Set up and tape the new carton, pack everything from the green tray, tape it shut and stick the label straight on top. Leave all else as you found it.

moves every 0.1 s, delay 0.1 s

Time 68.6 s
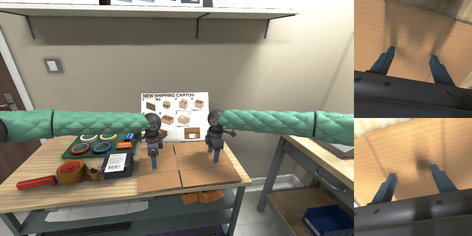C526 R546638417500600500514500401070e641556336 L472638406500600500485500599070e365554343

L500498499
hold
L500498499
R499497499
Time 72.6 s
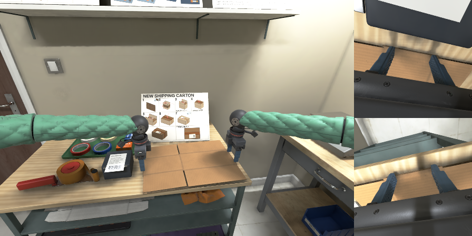C526 R574639420500600500513500401070e654557325 L457639404500600501487499599070e354556336

R503499500
hold
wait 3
R499498498
hold
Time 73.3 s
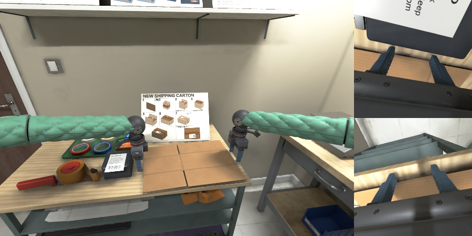C526 R576640420500600501513501401070e655558324 L455639404500600500487500599070e352556334

hold
R499498499
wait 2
R500499500 L498501498500499500500
R500500501499499500500 L497503498499499500500
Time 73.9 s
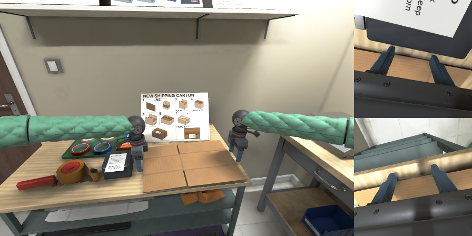C526 R575640420500600501513501401070e655558324 L455639404500600500486500599070e352556334

R499501501 L497504498
R499502500 L498503499
R500503499 L499504499
R500504499 L500504499
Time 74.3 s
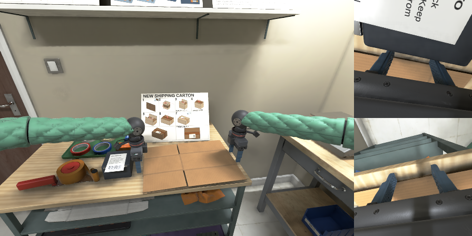C526 R575641421500600500514500401070e654558324 L454642403500600499486501599070e351557334

R500504499 L500504498
R499505499 L500504499
R499504499 L500504499
R499504499 L500504499
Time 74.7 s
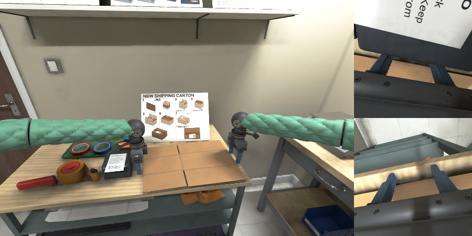C526 R575643421500600500514500401070e654559325 L454644403500600500486500599070e352558334

R500496499 L499499499
hold
hold
hold
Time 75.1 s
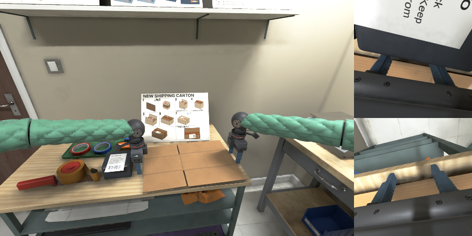C526 R575643421500600500514500401070e654560325 L454644403500600500486500599070e352558334

hold
hold
R498498499501500495500 L502498499501500496500
R497498499502500490500 L503498499502500491500
R496497499502500488500 L503498499502500488500
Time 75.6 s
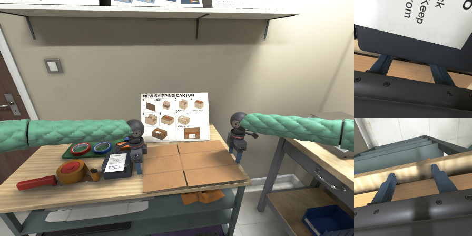C526 R575643421504600500514500401070e653559325 L454643403504600501486500599070e350559334

R497496498502500489500 L502497499502500488500
R496494498501500493500 L504498500501500493500
R494491498 L505498500
R494490498 L506498500500500499500
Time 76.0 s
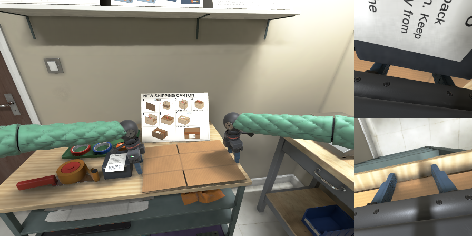C526 R575641421518598503514500401070e650556329 L456643404516599502486500599070e346562329

R492490498
R491491498500500501500
R490490498 L506498499
R490487497e492498507
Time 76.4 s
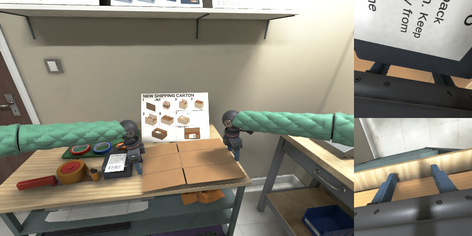C526 R574638421519598503514500401070e649555329 L455643404515599502486500599070e346562329

R490484497e493496506
R491483498500500503500e494497505
R491484498499500504500e495500504 L506498499
R492484498499500505500e496499503 L505498500
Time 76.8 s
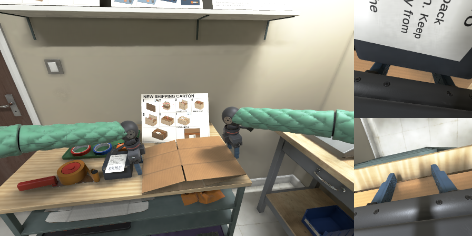C526 R573633421518598503514500401070e649552329 L455644404515599502486500599070e346562330

R493484498e496498503 L504498500
R495489498e496503504
R496495498500500502500e496505504
R498499498
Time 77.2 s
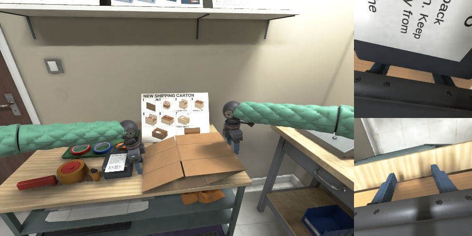C526 R572628420516599502514500401070e650551329 L455644404516599502486500599070e346563329

hold
hold
hold
R493488498499500505500
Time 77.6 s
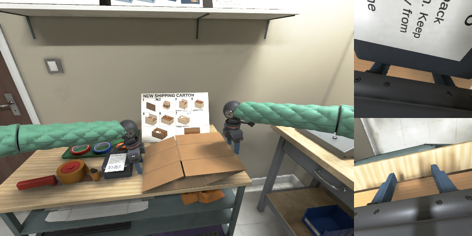C526 R572628420515599502514500401070e650550328 L455643404516599502486500599070e346562329

R489478497499500509500
R484471496499500511500
R481471496499500510500
R478471496499500507500e491493507
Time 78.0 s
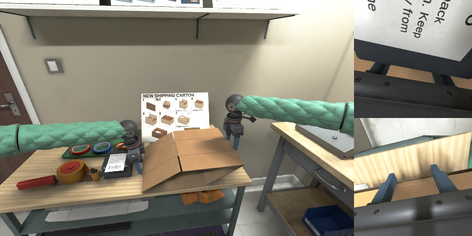C526 R568619420505600501514500401070e651549327 L455643404516599502486500599070e346562329

R475472495e487492511
R471473495e484492513 L502498499501500497500
R469477494e481492515 L502498499501500495500
R467480494 L502498499501500495500
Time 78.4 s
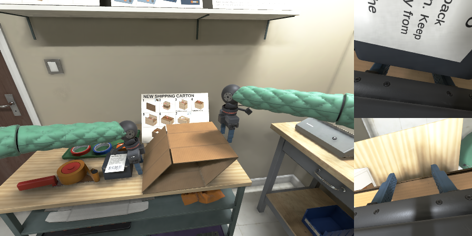C526 R558608419501600500514500401070e649545329 L456643404518598503486500599070e345563329

R466481494 L503498499501500496500
R466482494 L503498499501500496500
R471486494 L502498499501500496500
R497498498
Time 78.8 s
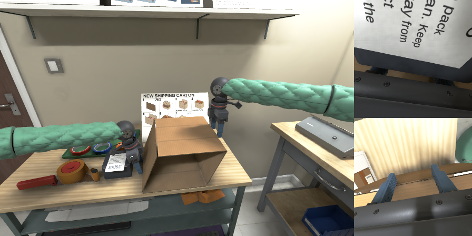C526 R545600416501600500514500401070e642541334 L456643403524597503486500599070e344564327

R526510503e509509495
R543520505e517513489
R543524505e515514490
R538528504
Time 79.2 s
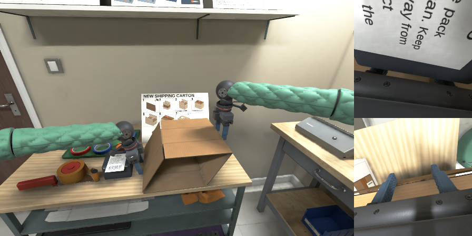C526 R555606418500600500514500401070e646543331 L456643403525597504486500599070e343565326

R533529504
R528531503
R525531503
R531529503e506516496
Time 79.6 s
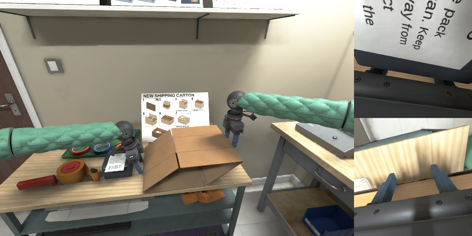C526 R568619420500600500514500401070e652549326 L456643403525597504486500599070e343565326

R535522504e508512493 L500495499500500502500
R525511503e503509498 L496477498498500511500e514481516
R512503498501500501460e502506499 L491457497497500520460e523465521
R502491484507497504500e513502486 L491445497497500519460e520463518
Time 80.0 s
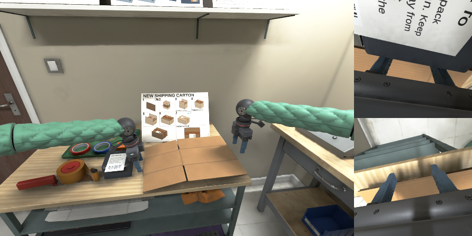C526 R579627421500600500514500401070e657554322 L455637403516599502486500599070e344562328

R499483467513493508500e530504466 L491448494498500513464e513471510
R494476454518491512500e539506452 L492451493e506478503
R488476449520490513500e539509447 L493456492500500502500e500484498
R480480447521489513500e535512447 L492463493e500488498
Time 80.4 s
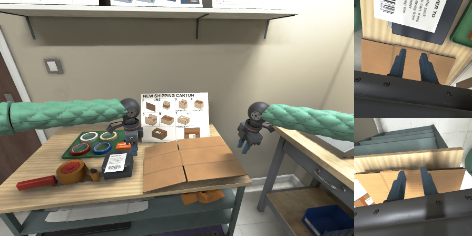C526 R577621407486597519522522405030e669554308 L451617401500600500486500599028e347548330

R473487448522489513500e528514452 L492469493
R467495450523490513500e523516457 L491472494
R465502452523491512500e517518463 L491475493e501496499
R464508454523491511500e513520470 L491476493e497495496
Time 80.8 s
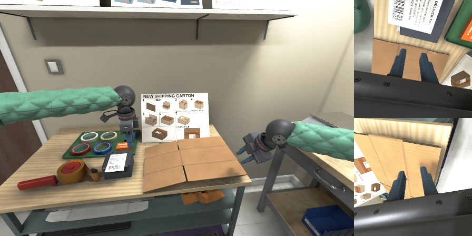C526 R566617387466582545529555422030e682559286 L448604399500600500485500599028e345542327

R465512458523492509500 L492478493e497494496
R468514462520494508500 L492481494e498494497
R470517464518495507500 L493484495
R474517468516495506500 L493485495
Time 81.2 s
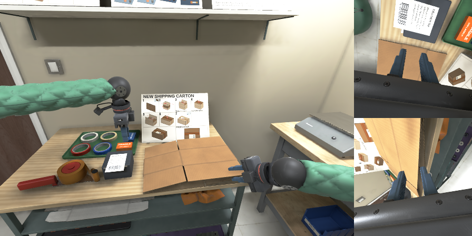C526 R553623370451560563527579445030e687568274 L445596397500600500486500599028e342539324

R476516470516496505500 L494485495
R477516471515497505500 L494486495
R478515472514497504500 L495487495
R484510480510498503500e497520502 L496491496
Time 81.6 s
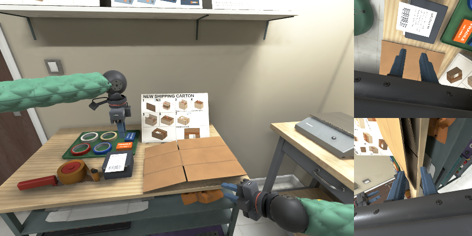C526 R543630358444542572523591465030e687580270 L443590395500600500486500599028e340538322

hold
hold
L499499499
hold
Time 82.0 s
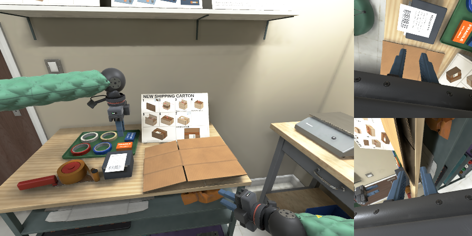C526 R540632355443536574522593471030e686585270 L442589395500600500486500599028e340537321

hold
hold
L499498498
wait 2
L499499499
hold
R496499503
R487500514
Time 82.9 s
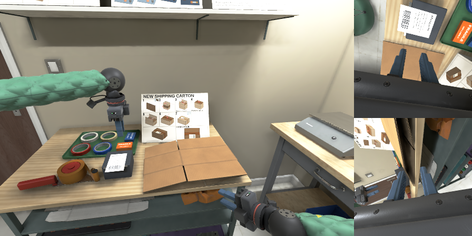C526 R540632355443536574522593471030e686585270 L442588395500600500486500599028e339537321

R479502524
R476503528
R477502527
R477501525
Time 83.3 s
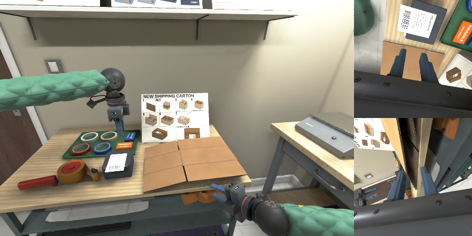C526 R533633364443536574522593471030e681589282 L442589395500600500486500599028e340537321

R479501524
R482500521e482505530
R483498520e484503527
R484498519e485503524
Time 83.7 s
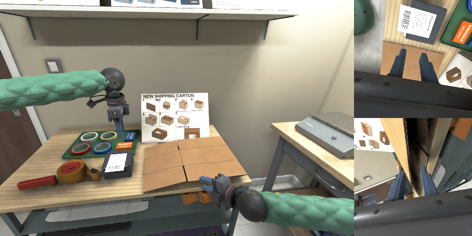C526 R524634374443536574522593471030e674593294 L442588394500600500486500599028e339537321

R486498516e487503520
R493499509e492502512
Re496502505
hold
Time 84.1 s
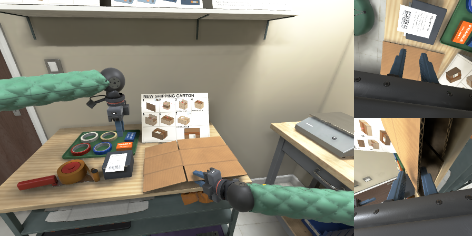C526 R519634381443536573522593471030e669594301 L442589394500600500486500599028e340537320

R500499498500500500470
R500499499
R500499499
hold
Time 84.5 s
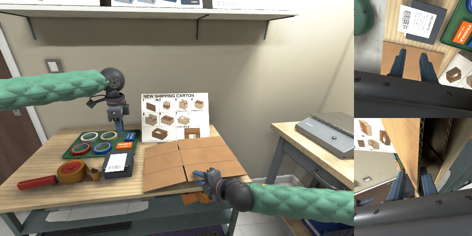C526 R519634381443536573522593471024e669594302 L442588394500600500486500599028e339537321

hold
hold
hold
hold
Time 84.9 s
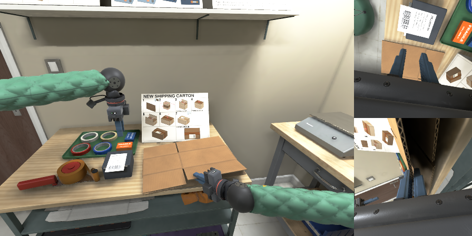C526 R519633381442533574519594473006e669596300 L442588394500600500486500599028e339537321

R500480503496500499500 L503487502
R499459507493500502500 L507475504e511489509
R499446509492501504500 L509469505e513486510
R499445509492501504500 L509470505e514488511
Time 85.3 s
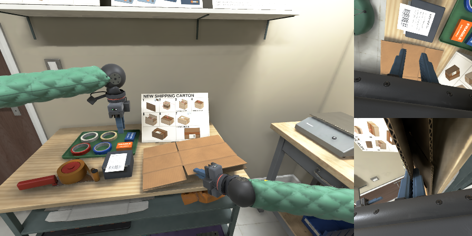C526 R519625382441533574514594469003e670592301 L444584395500600500486500599028e341535321

R498446511491501503500 L509470505e514489511
R498448513489501502500 L509470505e514489511
R497452515486501500500e493463517 L507472505e514490510
R497457515484501498500e490464518 L507474504e514491510
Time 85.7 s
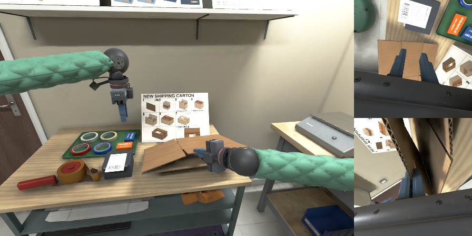C526 R518603388440539570508590457003e670574306 L447572398500600500485500599028e345529324

R497456517481501498500e487456520 L507473505e514491510
R497455517480500497500e484450520 L508472505e514490510
R497457519478500497500e480454521 L506478503e512493509
R496461520477501497500e476464523 Le508498507
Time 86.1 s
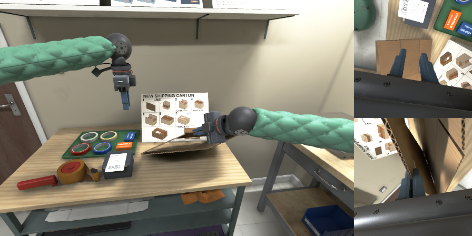C526 R517585395442558557510575435003e665555313 L451561401500600500486500599028e350523326

R496466521476501496500e472473527
R495470522475500496500e469479529
R495475523474500496500e466486531
R496482522475500496500e464491531
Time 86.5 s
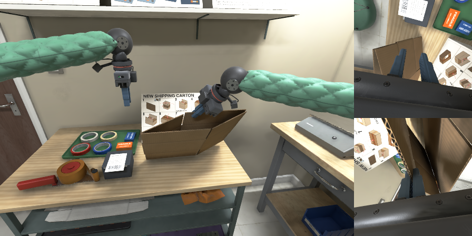C526 R516571405446577534513547413003e655541323 L451559401500600500486500599028e350522326

R496491521475500497500e463498531
R497499520477501497500e465502528
R497507519479501497500e465506527
R498513516481500497500e467509524
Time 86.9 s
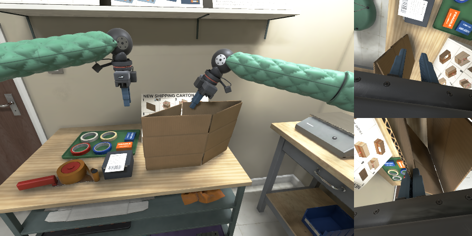C526 R515567414450586503514512402003e641538334 L451559401500600500486500599028e351522326

R499511510487500498500e475509518
hold
hold
hold
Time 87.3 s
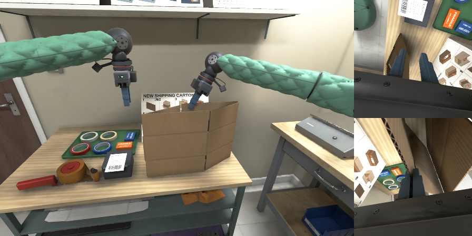C526 R514571419453587487514492401003e632539340 L451559400500600500486500599028e351522325

hold
R500499499
R500500500500500502500 L501499500
R501501500 L502499501
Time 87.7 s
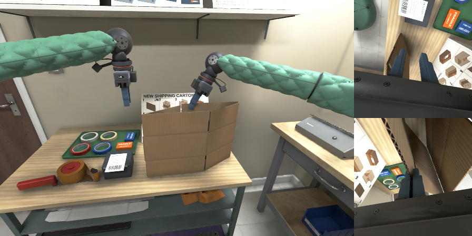C526 R514571419453587487514493401003e632539340 L451559401500600500486500599028e350522326

hold
R502500499499500502500
hold
hold
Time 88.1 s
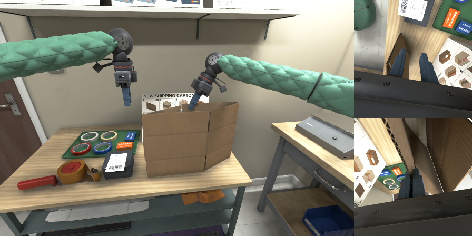C526 R514571419453587487514493401003e633540340 L452559401500600500486500599028e351522326

R501498499500500500500
hold
L501498498
R501498498
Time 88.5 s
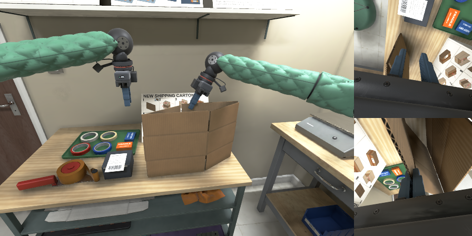C526 R514571419453587487514493401003e632539340 L452559401500600500486500599028e351522326

hold
hold
hold
R501498499500500500513
hold
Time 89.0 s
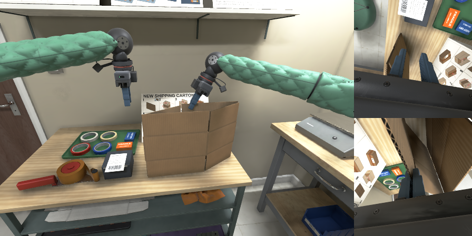C526 R514571419453587487514493401003e632540340 L452559401500600500486500599028e351522326

hold
hold
R502493499500500501512
R505482500500500502500
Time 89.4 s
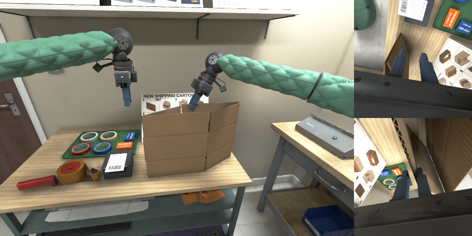C526 R514571419453587487514493401016e632539340 L452559401500600500486500599028e351522326

R511474500501500501500 L503499499500499500500
R515473498502498498500e498490499 L507498499500498500500
R523478494505493493500e500486497 L519498500500493500500
R534486489509487487500e504483493 L537498501500486500500
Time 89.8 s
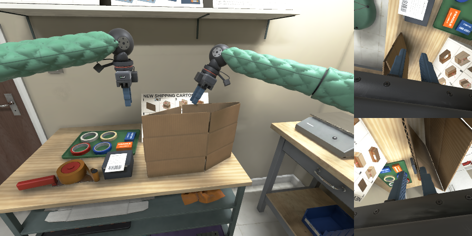C526 R518562419453587488515494401028e634536339 L453559401500600500484500599028e352522327

R544494485512482482500e508483490 L550499502500481500500
R550498484512480480500e510486489 L555500503500480500500
R549502484511479479500e510487489 L555502504500480500500
R546507484509478478500e509490490 L552507504500480500500
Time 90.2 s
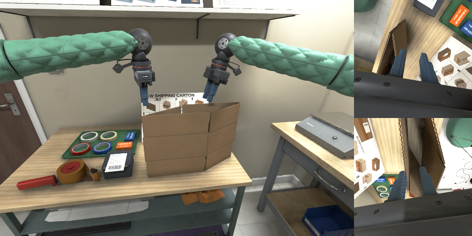C526 R534559414476597493537503407028e639528333 L471559402500600500461500592028e364518335

R535508487507482482500 L540508503501484500500
R517504493 L519504501501492499500
R503500497501498497500 L502500499500498499500
hold
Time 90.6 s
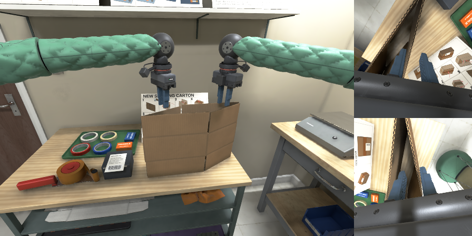C526 R548562410499600500558501418028e643525328 L486562404499600500442500582028e375516342

R497498499
L500498499
hold
R499498499
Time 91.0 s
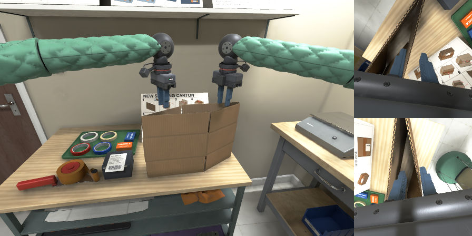C526 R548562410500600500558500419028e644525328 L486562404500600499442500582028e376516342

R498497499
hold
hold
hold
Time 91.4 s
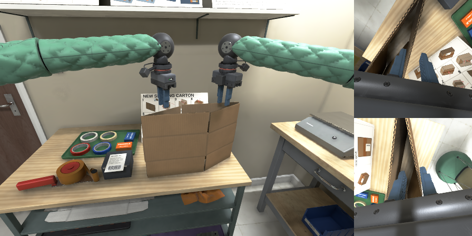C526 R548562410500600500558500418028e643525328 L486562404500600499442500582028e376516342

R500508495 L498508497501500500500
R500517492500501500500 L498518495501501500500
R500523493 L498523496e500514505
R499522497 L499522498e501512505
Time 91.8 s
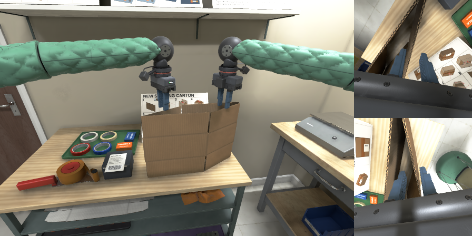C526 R548566409500600500557500418028e645527328 L486566403500600500443500582028e375518342

R500523498 L499523498e502514506
R499521499500500500472 L499521498500500500472e501515506
R499513498 L499513499e503512506
Le503506504
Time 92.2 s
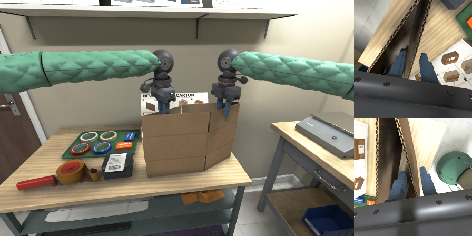C526 R548576408500600500557500418028e646531328 L486576403500600500443500582028e374521343

hold
hold
hold
R499497499500498500500 L498497499500498500500
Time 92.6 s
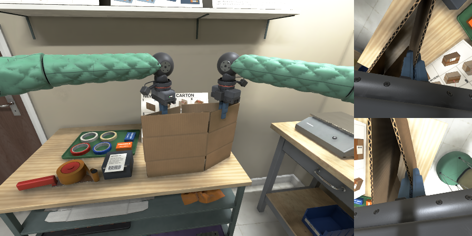C526 R548577408500600500557500418003e646532328 L486577403500600500443500582003e374522343

R495491498500488500500 L492491501500487500500
R491485496500476500500e489499509 L486485503500476500500
R490485494500470500500e490498508 L483485504501470500500
R491489492500469499500e491502508 L484490504501469500500
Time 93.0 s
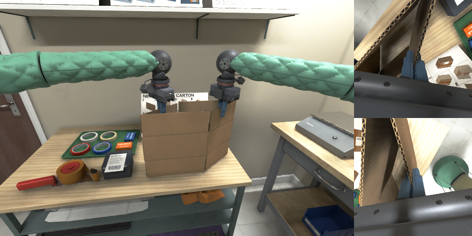C526 R546574407500600500571500429003e645531328 L483574404500600500430500571002e372520341

R493493491500469499500e493504507 L485493506501469500500
R493495490499470500500e494505506 L486495509500469500500
R492496487499470500500e494504506 L486496512500470500500
R491497484500469500500 L486497514501469500500
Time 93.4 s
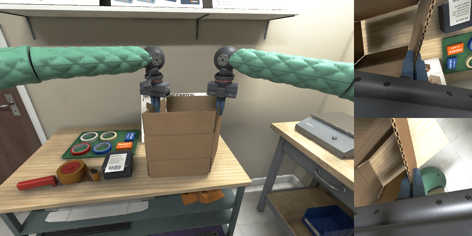C526 R544571404500600500594500467003e645531329 L477572407500600500406500533002e370517339

R490497482500469500500 L487497515501469500500e505497502
R490498481500470500500 L489498515500470500500e508498504
R491498482500472500500 L492498515500472500500e510499506
R491498483500473501500 L494498515501473500500
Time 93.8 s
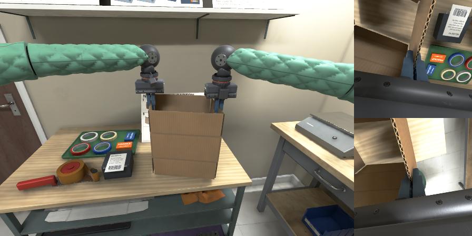C526 R540571398501600500600499510003e645532329 L472571413499600500400499490002e370515338

R492498484500474501500 L496498515501474500500
R492498484499475500500 L498498513501475500500
R495498490499484500500e497505504 L499498508501484499500
R497498494499495500500e497501503 L499498503501495499500
